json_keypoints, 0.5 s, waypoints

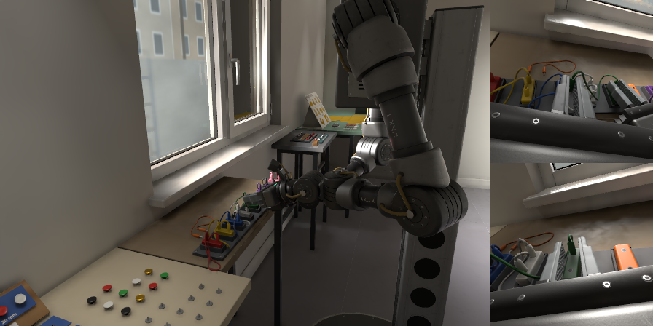R 437 1 790, 97 18 -14, 19 -98 0, 22. L 376 142 857, 92 -18 -34, -19 -98 0, 8. Base. Camera 9 1018 1235, 38 -88 -27, -92 -39 -2
{"right": {"points": [319.7, -21.4, 806.1, 432.6, 21.3, 789.6, 440.4, -20.1, 789.5]}, "left": {"points": [265.8, 164.1, 897.5, 373.7, 128.4, 856.6, 379.1, 156.0, 856.5]}, "base": [0.0, 0.0, 0.000]}

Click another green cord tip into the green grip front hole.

{"right": {"points": [304.3, -28.1, 858.6, 413.9, 14.3, 826.5, 421.7, -27.0, 826.2]}, "left": {"points": [265.8, 164.1, 897.4, 374.4, 132.2, 856.4, 378.3, 152.0, 856.3]}}
